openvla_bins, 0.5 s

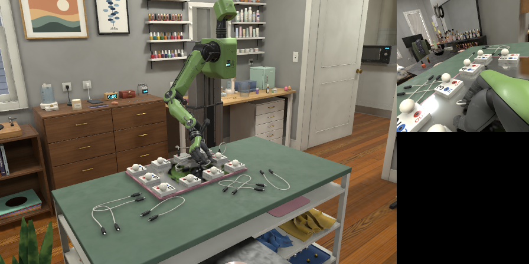R 47 133 1426, 61 76 -22, -55 20 -81, 11, tips 16 30 124, 15 66 125, 6 44 73, -10 40 65. Base. Camera 1415, -2 -96 -29

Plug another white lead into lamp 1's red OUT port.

123 126 130 128 128 128 32 127 128 128 129 123 128 128 128 128 128 128 128 128 128 128
